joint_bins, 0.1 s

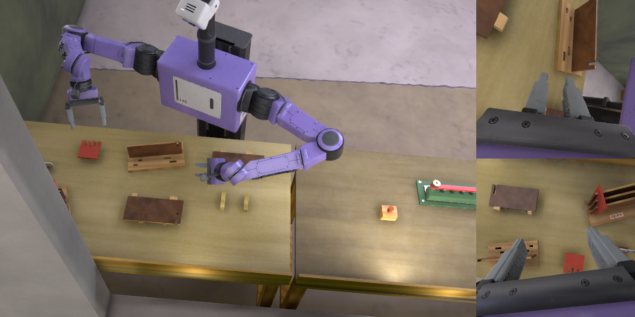R joints 116 84 98 126 75 102 -23, 432 -268 311, 43 29 -85, 61 -79 4, 94. L joints 115 78 53 136 116 54 -31, 326 108 115, -14 -76 -64, -73 -36 58, 26. Torso joints 709. Base. Camera 1200 557 1666, -53 -18 -83, -40 91 6

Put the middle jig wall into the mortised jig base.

128 128 128 128 128 128 128 255 126 145 124 127 124 150 112 71 128 128 128 128
